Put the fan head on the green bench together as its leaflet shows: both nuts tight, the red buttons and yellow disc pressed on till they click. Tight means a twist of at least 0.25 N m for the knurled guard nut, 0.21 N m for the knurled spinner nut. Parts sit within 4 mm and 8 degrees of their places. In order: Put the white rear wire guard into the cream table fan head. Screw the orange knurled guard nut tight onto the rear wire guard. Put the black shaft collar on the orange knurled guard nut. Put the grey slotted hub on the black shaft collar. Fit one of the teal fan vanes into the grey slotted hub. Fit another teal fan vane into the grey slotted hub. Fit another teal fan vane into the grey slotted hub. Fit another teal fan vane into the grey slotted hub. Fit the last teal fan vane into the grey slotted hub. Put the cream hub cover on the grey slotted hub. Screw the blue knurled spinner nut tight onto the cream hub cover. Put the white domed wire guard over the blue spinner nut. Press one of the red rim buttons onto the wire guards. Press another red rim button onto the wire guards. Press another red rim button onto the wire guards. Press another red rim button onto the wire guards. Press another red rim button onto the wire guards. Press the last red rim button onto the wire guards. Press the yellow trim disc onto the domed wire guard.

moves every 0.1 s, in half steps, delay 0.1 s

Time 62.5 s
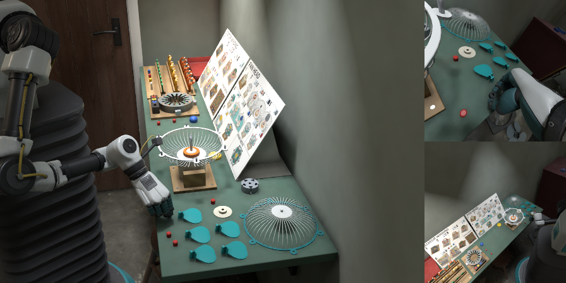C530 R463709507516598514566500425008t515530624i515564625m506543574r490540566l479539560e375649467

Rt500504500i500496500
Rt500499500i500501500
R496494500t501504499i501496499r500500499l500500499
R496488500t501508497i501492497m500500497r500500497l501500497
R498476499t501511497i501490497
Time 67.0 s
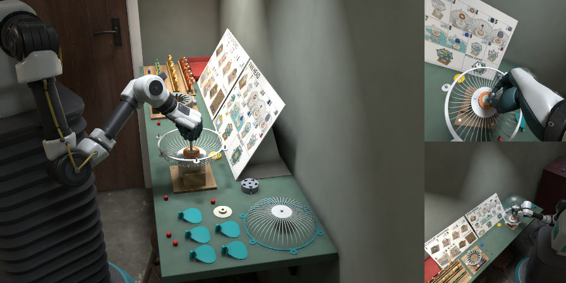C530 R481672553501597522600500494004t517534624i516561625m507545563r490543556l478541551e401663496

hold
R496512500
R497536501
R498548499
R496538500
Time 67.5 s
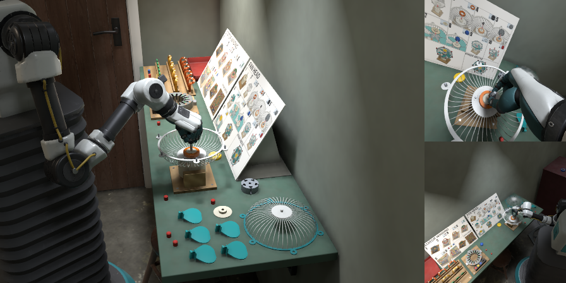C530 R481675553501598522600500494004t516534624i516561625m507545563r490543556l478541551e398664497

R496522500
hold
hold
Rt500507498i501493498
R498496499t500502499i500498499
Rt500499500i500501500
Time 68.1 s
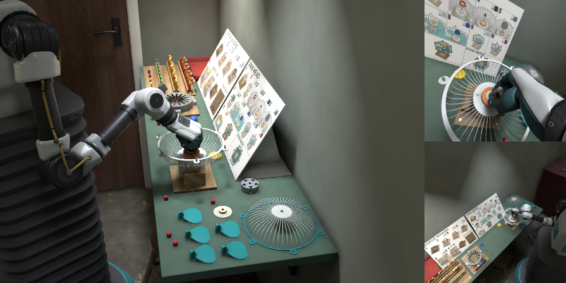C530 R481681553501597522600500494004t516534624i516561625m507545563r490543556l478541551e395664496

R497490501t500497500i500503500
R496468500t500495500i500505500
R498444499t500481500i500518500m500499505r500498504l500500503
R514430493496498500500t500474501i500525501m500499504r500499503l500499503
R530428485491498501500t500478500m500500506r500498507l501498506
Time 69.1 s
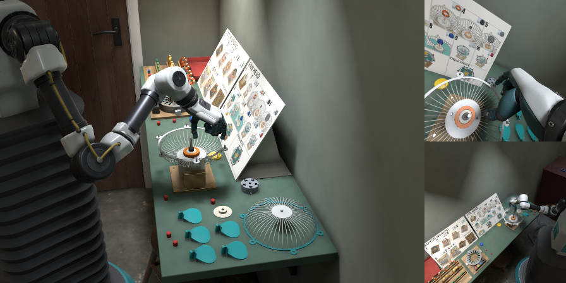C530 R498667544498599511600502497046t515505624i515588625m506544573r490541563l478540558e422651484

R580542471492482499500r500500502
R572560483493480497500r500499501
R563574494495482496500r500499501
R553586503496486494500
R544590510496488494500
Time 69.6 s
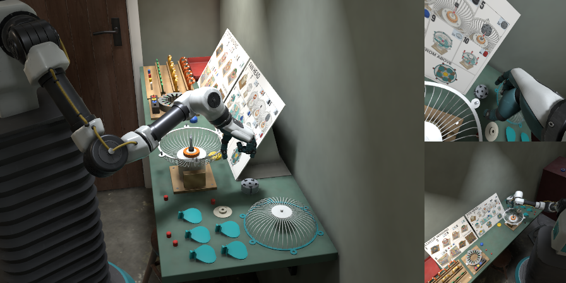C530 R520681536497600503599502513046t515505624i515588625m506544574r490540566l478539559e429648487

R527578513497490497500
R514562513497492497500
R503534508
hold
hold
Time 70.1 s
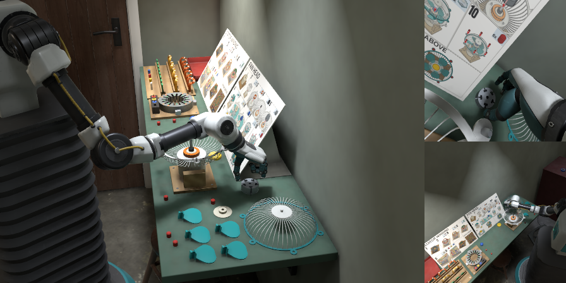C530 R528699538499600500598501520046t515505624i515588625m506544574r490540566l478539559e429652500

hold
hold
hold
R494514500
R491530501
R493532501
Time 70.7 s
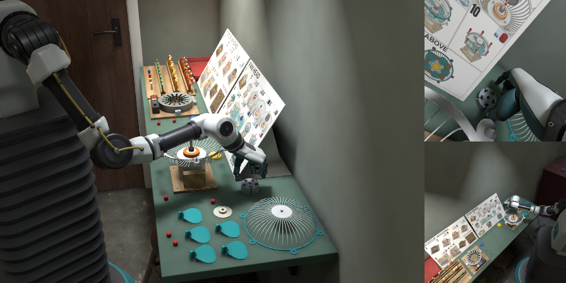C530 R528700538500600500598500520046t515505624i515588625m506544574r490540566l478539559e429653500

R496526500
R496512498
hold
hold
hold
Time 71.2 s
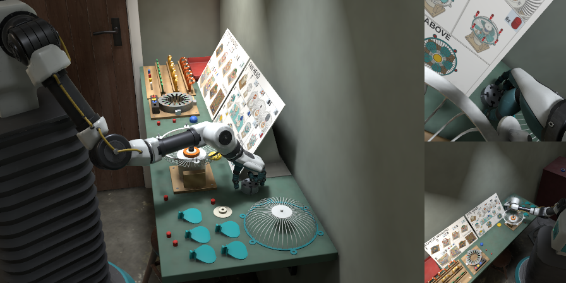C530 R528706538500600500598500520046t515505624i515588625m506544574r490540566l478539559e428654502

R496498498t500506500i500495500
R496500498
Ri500495500
R497500501t500505500i500495500
Rt500504500i500495500
Rt500504500i500495500
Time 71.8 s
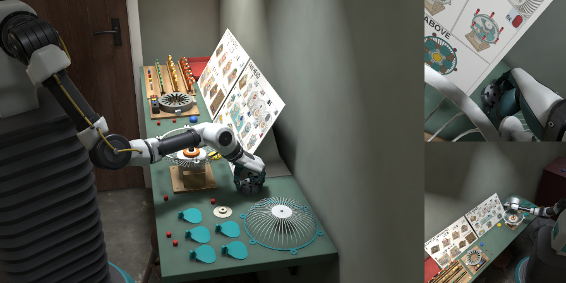C530 R528707538500600500598500520036t515511624i515582625m506544574r490540566l478539559e428654502

Rt500500501i500499500
R496494500t500507500i500493500m500500499r500500499l501500499
R496490500t501514499i501487499m500500497r500500497l501500497
R496484498t501518497i501483497
R496476498m500500497r500500497
R496470498t501519497i502481497m500500497r500500497l500500498
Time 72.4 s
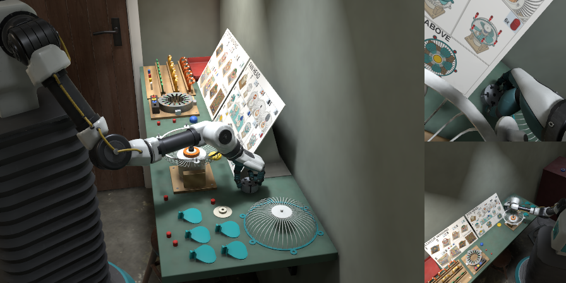C530 R528705538500600500598500520033t515514624i515579625m506544571r490540563l479539557e428654502

R496476498498500499500i502482497m500500497l500500498
Rm500500497r500500497l500501498
Rm500500497r500500497l501501498
hold
R497492501m500500497r500501498l500501498
R497468501
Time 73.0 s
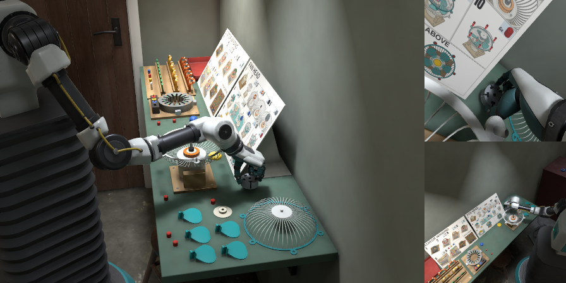C530 R528702538500600500598500520033t515514624i515579625m507544567r490540559l479540553e428654501

R497440501502498501500
R495418502502496501500m500501498r499501499l500501499
R489406506502494501500
R477404514502494501500
R465408520501494503500r500501499l500500499
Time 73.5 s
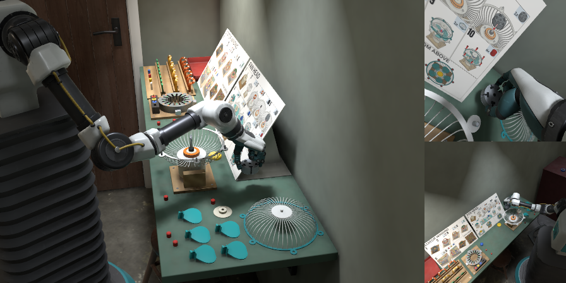C530 R527686539500600501597500523033t515514624i515579625m507545563r490541557l478542552e431650495

R452414526501492503500
R439422531501492503500
R426438532498492504500
R418452531498492504500
R411466530499494502500
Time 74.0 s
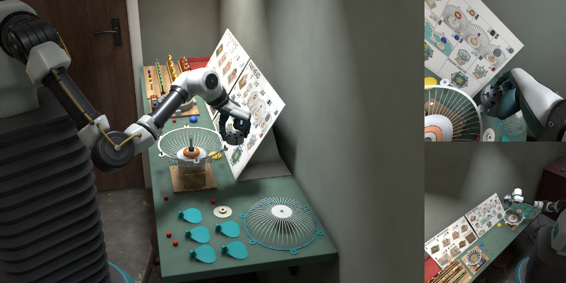C530 R514665546498600501596502529033t515514624i515579625m507545563r490542556l478542551e432647490

R406478528500494500500
R401492524
R403504518502496501500
R420514510
R442520504502496501500
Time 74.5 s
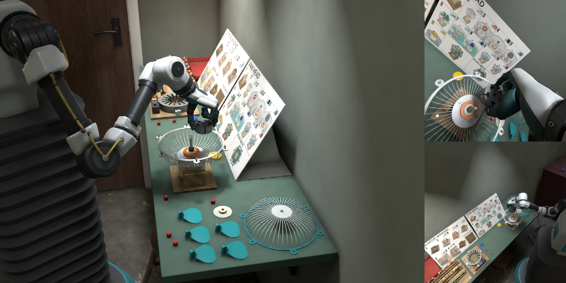C530 R489661553498600501594501534033t515514624i515579625m507545563r490542556l478542551e420656493

R470514500502498501500
R487504499
hold
hold
hold
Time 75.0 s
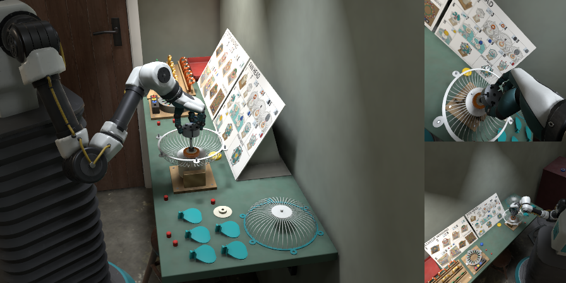C530 R482664553498600502594501535033t515514624i515579625m507545563r490542556l478542551e412659494

hold
R497498501
hold
R496498500
R496498500
hold
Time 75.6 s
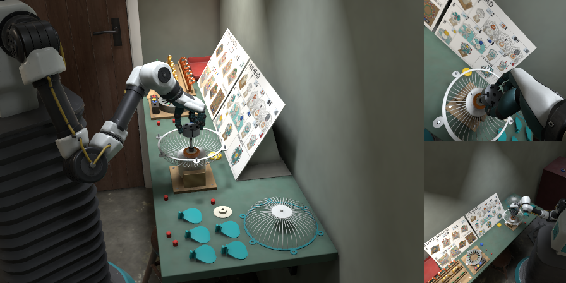C530 R482664554498600502594501535033t515514624i515579625m507545563r490542556l478542551e412659494

hold
R496500500
R494502500501498498500
R494506498503498499500
R496506498
R496508498
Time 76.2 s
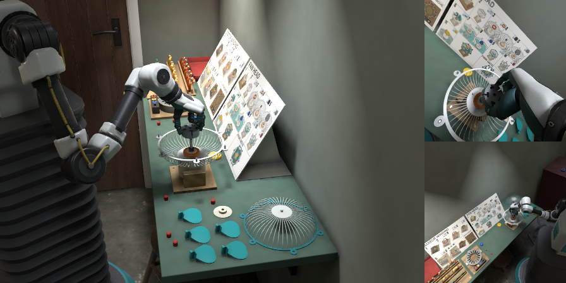C530 R481665554498600503593501536033t515514624i515579625m507545563r490542556l478542551e411659493

R496508500
R496510500
R496510500
R496508500
R496508500
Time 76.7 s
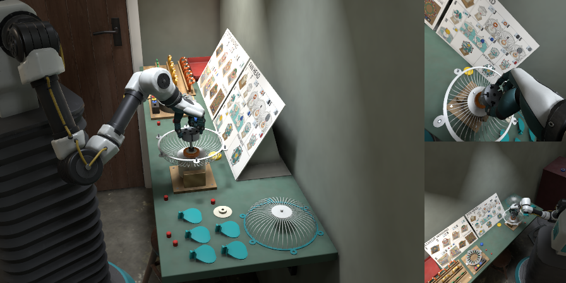C530 R481668554498600503593501536033t515514624i515579625m507545563r490542556l478542551e409660492

R496506500
hold
hold
hold
R496518500
